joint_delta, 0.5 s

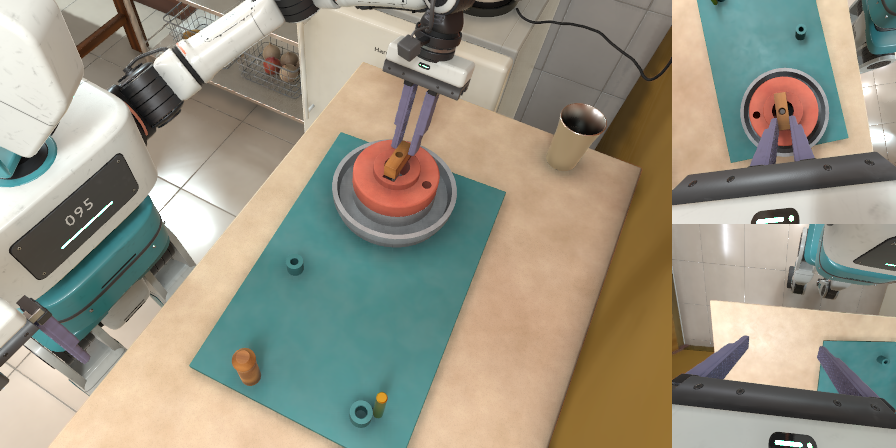R joints 151 46 -108 105 -43 107 -121, 323 -216 1223, 0 0 -100, 0 100 0, 128. L joints 131 61 -113 68 -60 107 -76, 463 423 1146, 1 -30 -96, -100 -5 0, 21. Torso joints 360. Camera 699 -155 1837, -30 45 -84, 84 55 0

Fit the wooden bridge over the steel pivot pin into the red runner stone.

R499500500499499500499500 L491504500503501493499479
